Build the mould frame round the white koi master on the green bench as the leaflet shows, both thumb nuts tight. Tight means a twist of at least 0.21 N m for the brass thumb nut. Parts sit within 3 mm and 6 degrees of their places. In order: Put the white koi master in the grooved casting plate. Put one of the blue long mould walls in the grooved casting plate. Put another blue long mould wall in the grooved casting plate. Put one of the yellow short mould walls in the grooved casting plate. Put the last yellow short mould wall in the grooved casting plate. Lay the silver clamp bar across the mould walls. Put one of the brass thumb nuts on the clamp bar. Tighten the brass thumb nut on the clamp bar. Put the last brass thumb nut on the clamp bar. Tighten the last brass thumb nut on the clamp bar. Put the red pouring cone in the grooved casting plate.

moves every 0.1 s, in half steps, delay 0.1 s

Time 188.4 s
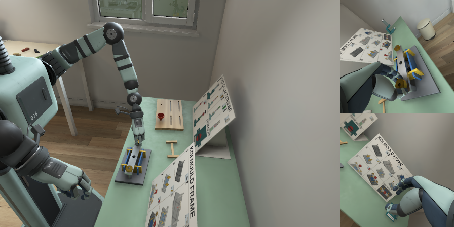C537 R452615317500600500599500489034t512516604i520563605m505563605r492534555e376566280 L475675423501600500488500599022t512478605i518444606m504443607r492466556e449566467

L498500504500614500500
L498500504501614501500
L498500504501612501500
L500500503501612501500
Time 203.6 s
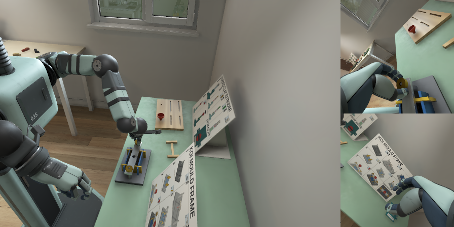C537 R452615317500600500599500489034t512516604i520563605m505563605r492534555e376566280 L476675423500600500536500407024t513479605i520442606m505443606r492466555e449582424

Lt501488496i499508498m500505497
L499500501500506500500t501491498i499506499m500505498r500500497
L497498503500524500500t501490498i499507498m500506498
L497498503500548500500r500500498
L498500504500578500500r500500498
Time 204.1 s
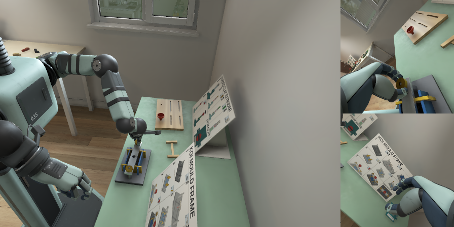C537 R453615317500600500599500489034t512516604i520563605m505563605r492534555e376566280 L476676423500600500525500403023t514479604i520444605m505443605r492466552e449579423

L498500504500600500500t500488498i499506499r500500498
L497498503500610500500t499488497r500500498e490456512
L498500504500612500500t499487497r500500498
L498500504500612500500t499486496i499507498m500506498r500499498e504472540
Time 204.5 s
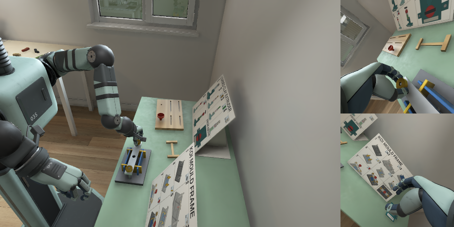C537 R452615317500600500599500489034t512516604i520563605m505563605r492534555e376566280 L476676423500600500456500410022t514479604i520444606m505444605r492466550e446570425

L498500504500612500500
L498500504500608500500t499486496
L498500504500602500500r500499499
L498502504500594500500e504474578
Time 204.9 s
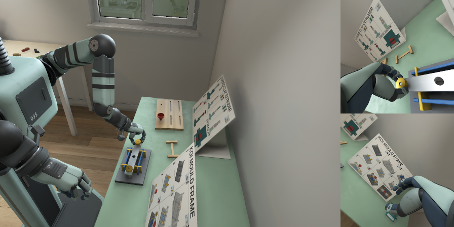C537 R452615317500600500599500489034t512516604i520563605m505563605r492534555e377566280 L476676423500600500405500468022t514478604i520444605m505444605r492465548e447564437

L498500504499584501500
L498500504499576501500
L498502504499576501500
L498500504500578500500
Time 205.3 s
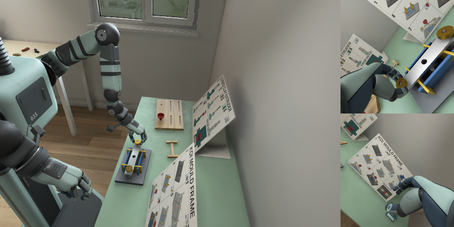C537 R453615317500600500599500489034t512516604i520563605m505563605r492534555e376566280 L476676423500600500404500527022t514478604i520444605m505443605r492465547e448562457

L498500504500580500500
L500500503500592500500
L500500503499606501500
L498500504499614501500
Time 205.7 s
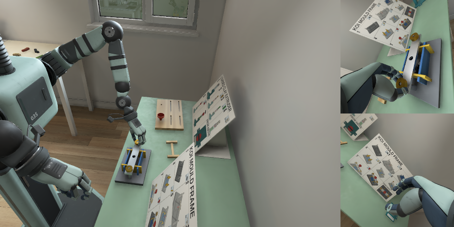C537 R452615317500600500599500489034t512516604i520563605m505563605r492534555e376567280 L476676423500600501437500578022t514478604i520444605m505443605r492465547e447564469

L498500504499616501500
L500500503500616500500
L500500503500612500500
L498500504500612500500
